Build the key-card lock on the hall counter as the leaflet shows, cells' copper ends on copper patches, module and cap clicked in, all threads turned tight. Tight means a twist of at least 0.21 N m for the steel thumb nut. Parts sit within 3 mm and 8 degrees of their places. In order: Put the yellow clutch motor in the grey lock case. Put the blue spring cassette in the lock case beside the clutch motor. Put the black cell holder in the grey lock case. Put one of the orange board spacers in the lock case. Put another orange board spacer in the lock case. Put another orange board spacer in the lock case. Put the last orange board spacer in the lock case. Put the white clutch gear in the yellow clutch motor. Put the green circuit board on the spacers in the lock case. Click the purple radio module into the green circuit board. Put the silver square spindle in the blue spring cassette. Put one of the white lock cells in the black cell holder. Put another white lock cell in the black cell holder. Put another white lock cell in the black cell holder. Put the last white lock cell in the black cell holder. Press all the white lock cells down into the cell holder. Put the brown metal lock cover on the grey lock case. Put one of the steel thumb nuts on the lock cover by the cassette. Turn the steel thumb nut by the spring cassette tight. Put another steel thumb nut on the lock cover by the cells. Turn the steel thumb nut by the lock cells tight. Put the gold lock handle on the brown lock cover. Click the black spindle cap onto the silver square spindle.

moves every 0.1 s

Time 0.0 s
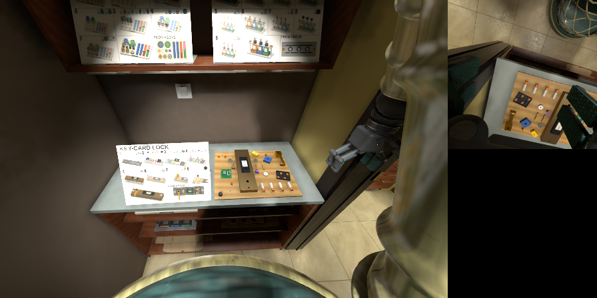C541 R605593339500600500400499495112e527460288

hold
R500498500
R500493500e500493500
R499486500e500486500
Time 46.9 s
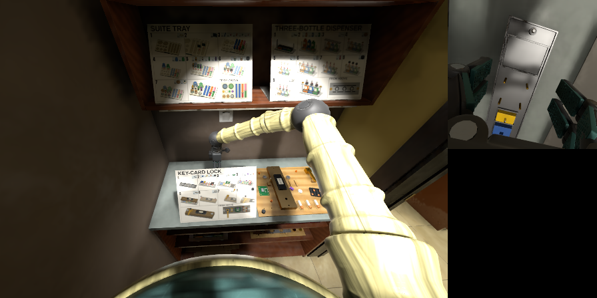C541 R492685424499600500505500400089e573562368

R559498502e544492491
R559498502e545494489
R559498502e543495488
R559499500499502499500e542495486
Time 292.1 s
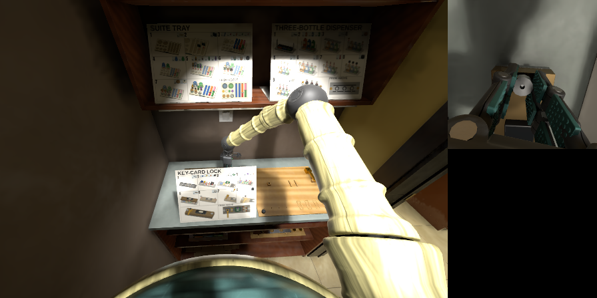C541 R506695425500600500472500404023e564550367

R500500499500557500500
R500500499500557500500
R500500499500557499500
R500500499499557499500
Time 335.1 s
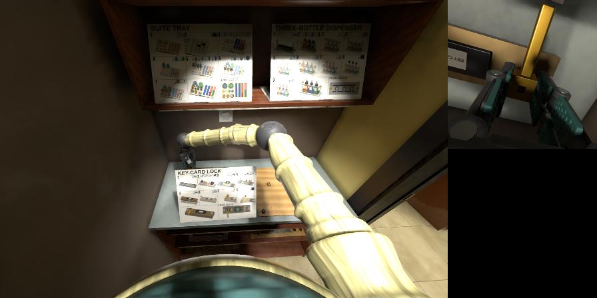C541 R444685421500600503400500496034e545584370

R500500500
hold
hold
hold
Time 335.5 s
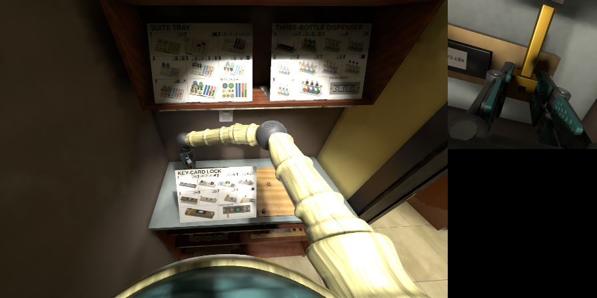C541 R445685421500600503400500496034e545584369

hold
hold
hold
R500500500499500501500
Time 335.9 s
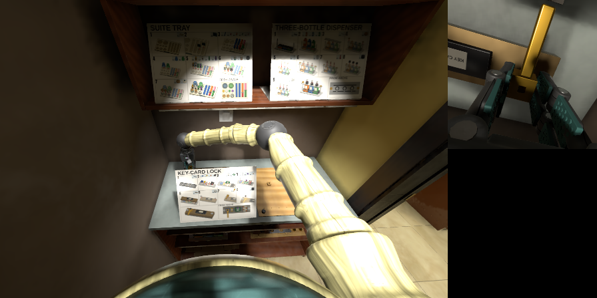C541 R444685421500600503400500496034e545584369

hold
R500501500499500501500
R499503500
R499505499
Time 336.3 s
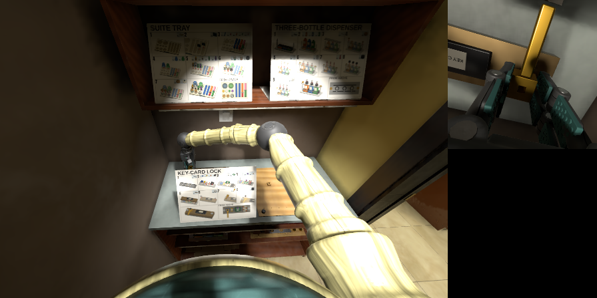C541 R444685421499600502400499496034e546584370

R500507499
R500509500
R500500501
hold
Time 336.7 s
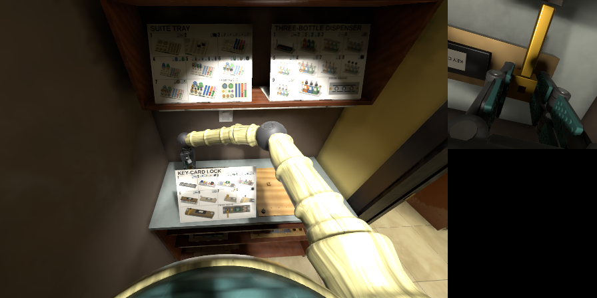C541 R444685421499600502400499496034e545584370

hold
hold
hold
hold
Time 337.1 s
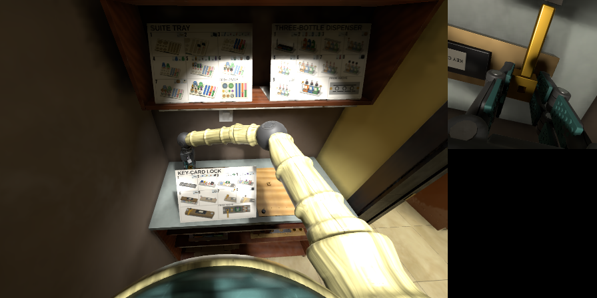C541 R444685421499600502400499496034e546584370

hold
R500499499500500499500
R501500499499500498500
R500502500
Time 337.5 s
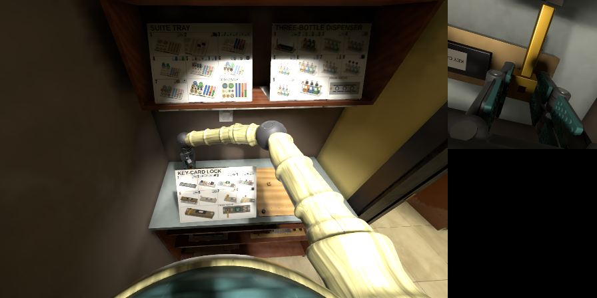C541 R445685421500600501400500496034e545584369

R500504500
R500506500
R501508500
R500500500
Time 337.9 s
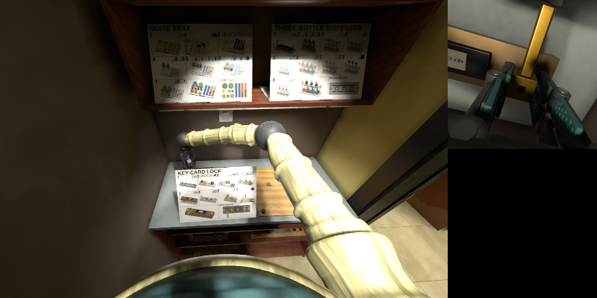C541 R444685421500600501400500496034e544584370

hold
hold
hold
hold
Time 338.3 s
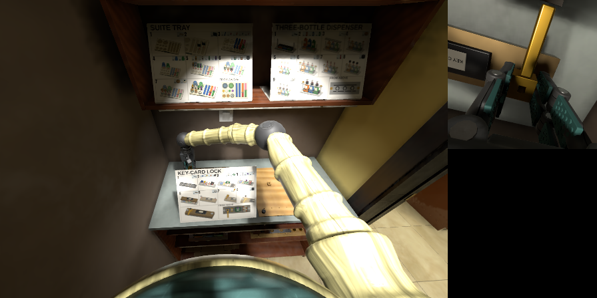C541 R444685421500600501400500496034e544583369

hold
R501500500
R501501500
R500502500
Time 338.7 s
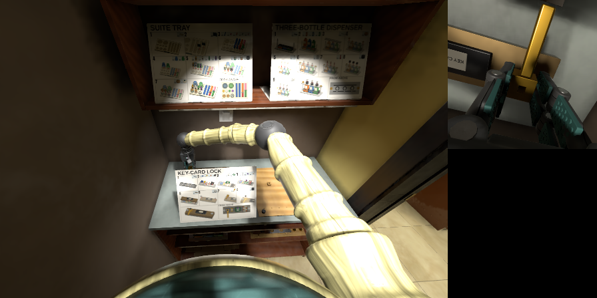C541 R445685421500600501400500496034e544583369

R500503500
R500503499
R500503499
R500503500
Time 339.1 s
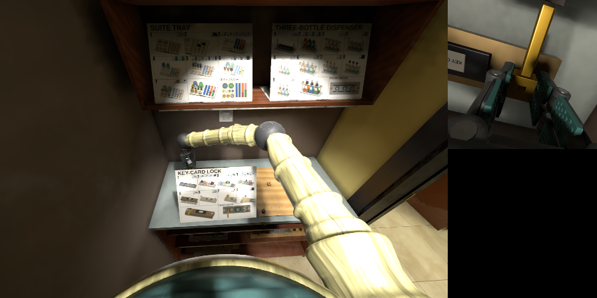C541 R445687421500600501400500496034e544584369

R500503500
R500503500
R500503499
R500503499
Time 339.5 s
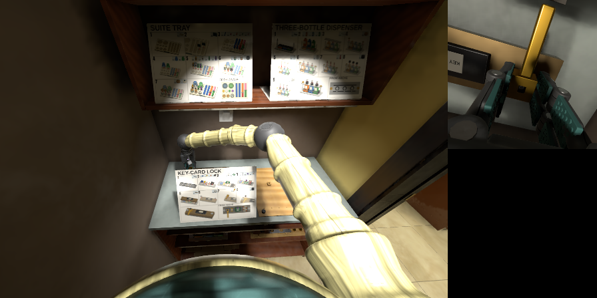C541 R445688421500600501400500496034e544585369

R500503500
R499502500
R499502500
R500503500
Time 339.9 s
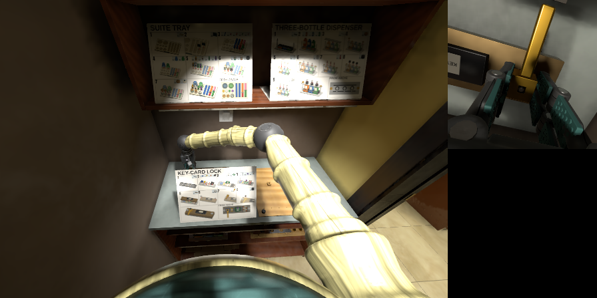C541 R444690421500600501400500496034e543586369

R501503500
R500503499
R500502500
R500503500
